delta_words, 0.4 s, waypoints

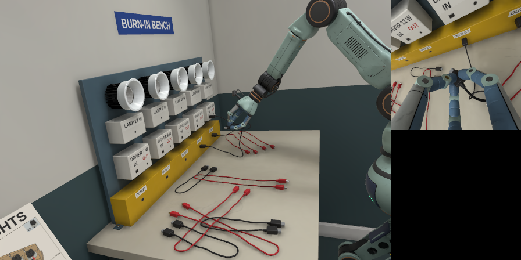R 116 341 1240, -73 69 5, 65 66 38, 9, tips 0 -7 143, 15 5 145, -15 5 145. Base. Camera 1298, -3 27 96, 99 13 0

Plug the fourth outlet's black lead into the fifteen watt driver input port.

R left 57 up 7 away 26 tipnear 13 cw 26 tipleft 7 open 3t500504498i466492476m534491475
